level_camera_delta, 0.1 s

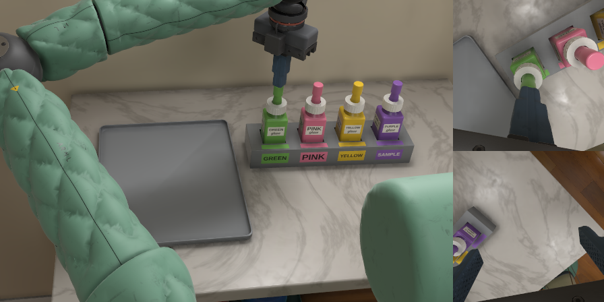R 549 547 972, 0 100 0, 90 0 -43, 110. L 129 642 989, 0 100 0, 81 0 -59, 0. Camera 829, 3 64 77, 100 -4 0

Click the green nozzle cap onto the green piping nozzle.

R500500499 L500513499500500500500
